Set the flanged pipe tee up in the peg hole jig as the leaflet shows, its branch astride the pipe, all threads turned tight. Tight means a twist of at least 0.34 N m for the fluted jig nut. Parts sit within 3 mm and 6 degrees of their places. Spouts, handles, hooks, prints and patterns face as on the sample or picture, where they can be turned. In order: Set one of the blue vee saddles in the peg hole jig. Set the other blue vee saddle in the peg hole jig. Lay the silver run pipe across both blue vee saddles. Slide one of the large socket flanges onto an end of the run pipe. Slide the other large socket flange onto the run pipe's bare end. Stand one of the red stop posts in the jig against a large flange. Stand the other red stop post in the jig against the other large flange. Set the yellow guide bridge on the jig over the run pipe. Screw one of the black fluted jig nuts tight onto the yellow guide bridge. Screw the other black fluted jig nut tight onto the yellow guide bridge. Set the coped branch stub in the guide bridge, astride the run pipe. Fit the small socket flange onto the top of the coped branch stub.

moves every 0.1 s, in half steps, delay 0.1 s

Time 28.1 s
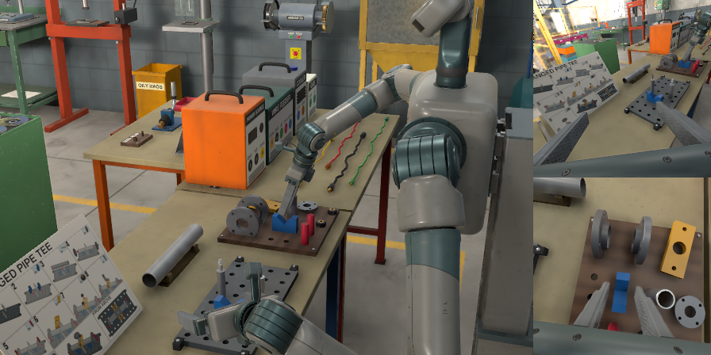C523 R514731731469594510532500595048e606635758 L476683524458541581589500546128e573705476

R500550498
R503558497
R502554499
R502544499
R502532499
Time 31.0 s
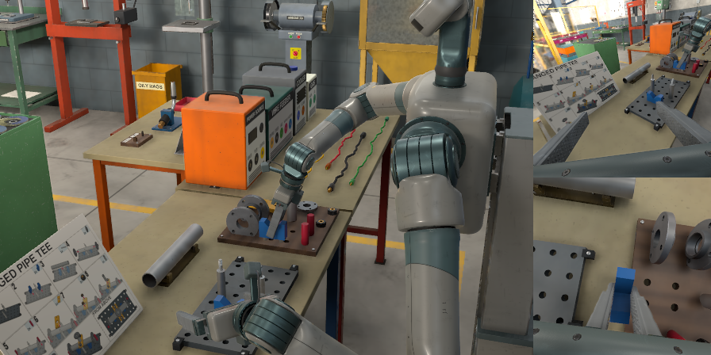C523 R502734693470595511532499595028e574650747 L475684524458541581589500546128e573704477

R461494368e393542430
R463494368e395540422
R463494368e398538417
R463494370e402534411
R465496377e410532409
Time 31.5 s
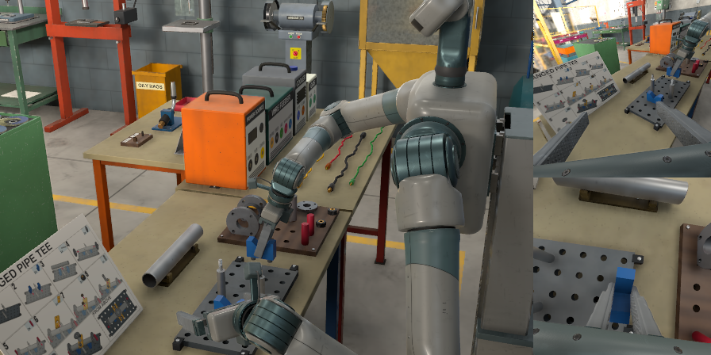C523 R494735667470595511532499595028e555657733 L475684524458541581589500546128e573704477

R470500390e426528415
R481510424e453524438
R491516459e478518464
R499512487e495510486
R502504500e500504498
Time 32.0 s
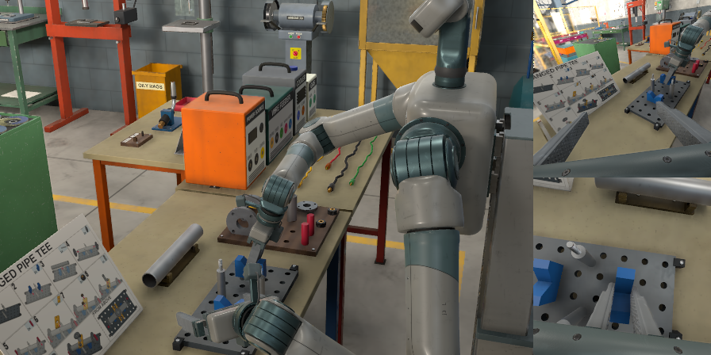C523 R488738645470595511532499595028e541664716 L475684524458541581589500546128e573704476

Re500498500
hold
hold
hold
R504496501
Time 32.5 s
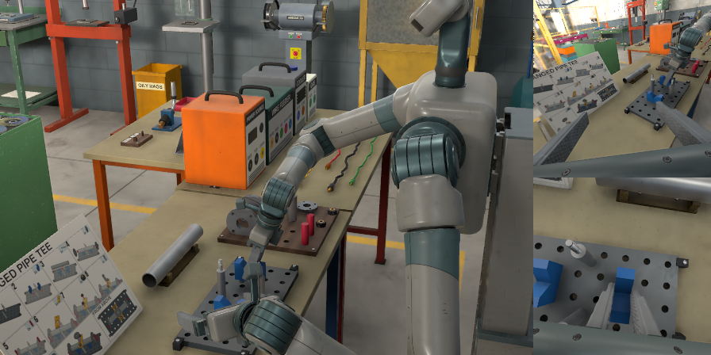C523 R488739645470595510532500595028e541664716 L475684524458541581589500546128e573704477

R504500501500498502500
R504506501
R504508501
R504506501
R504506501
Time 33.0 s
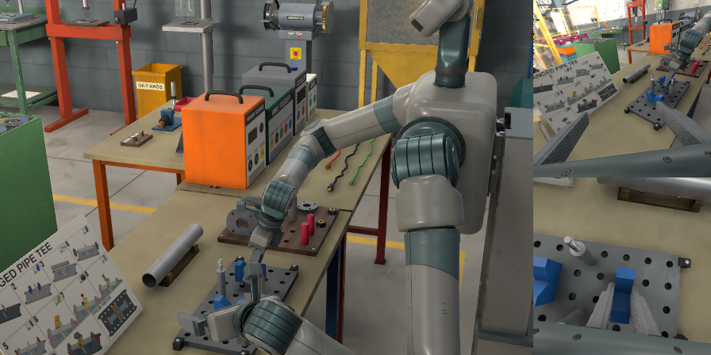C523 R488740645470595510531500595028e542665716 L475684524458541581589500546128e573704477

R502506500
R502506500
R502506500
R502508500
R504506501
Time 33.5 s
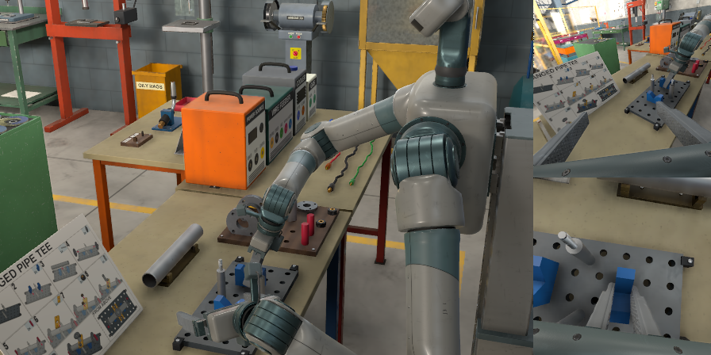C523 R488744645470595510531500595028e543667715 L475684524458541581589500546128e573704477

R504504501
hold
hold
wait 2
R502500500500500500516
hold
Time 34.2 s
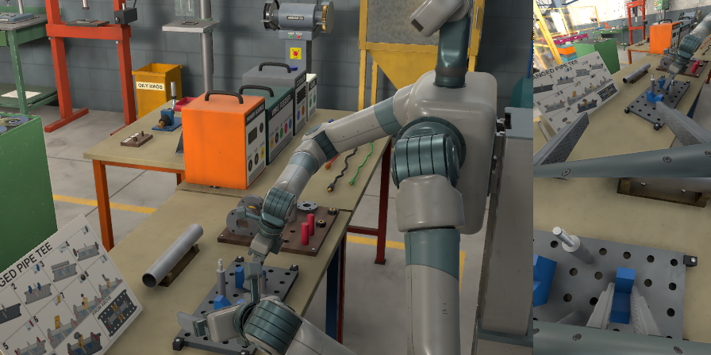C523 R488745645470595510531500595028e543668715 L475684524458541581589500546128e573704477

hold
hold
R504498501
R504486501
R504468501
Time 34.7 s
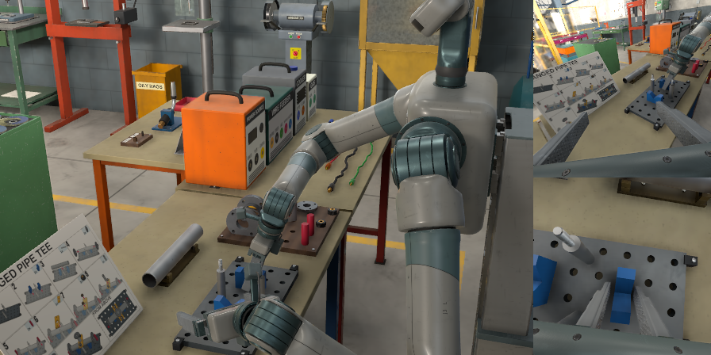C523 R488745645470595510531500595044e543668715 L475684524458541581589500546128e573704477

R501438502e485466511
R497414503500498502500e480452514
R482408516503484503500
R469420528507470504500
R456442537509460504500
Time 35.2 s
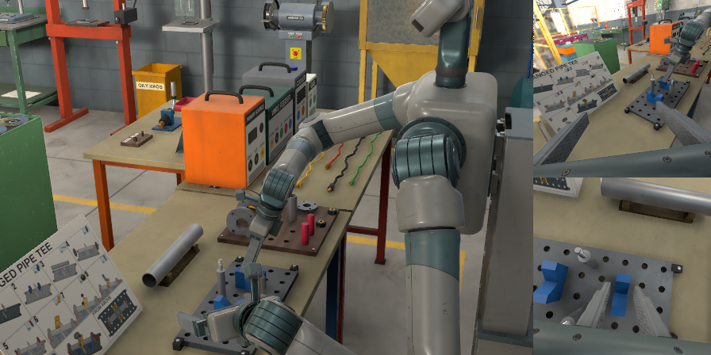C523 R485729647467594509523499597044e540658719 L475684524458541581589500546128e573704477

R452462538509456504500
R452476540509454504500
R452482538509454506500
R452484538507454506500
R452486538507454506500e512460527
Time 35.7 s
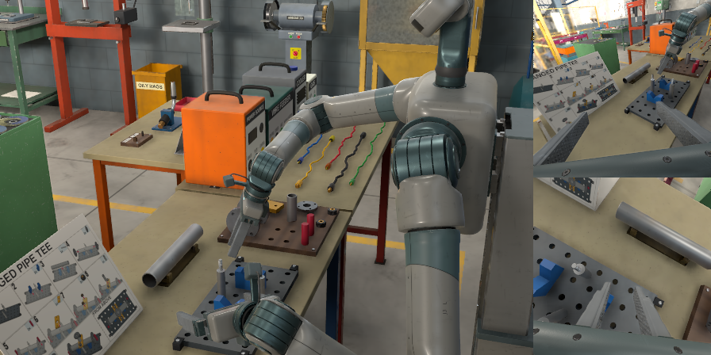C523 R474723655462592503489492599044e542648726 L475684524458541581589500546128e573704477

R452486538509454506500e511460525
R454488538509454506524e508462520
R454488538509454506500
R454488538509454506500
R452488538509454506500
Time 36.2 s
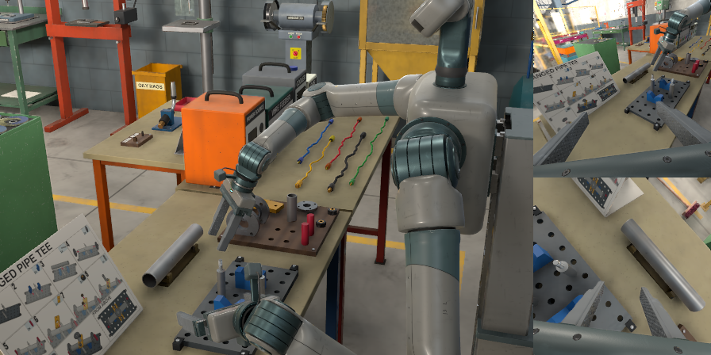C523 R464721663459591496459485590068e543641730 L475684524458541581589500546128e573704477

R452488536509454506500
R452488538509454506500
R454488538509454506500
R454488538509454506500
R454486537509454506500
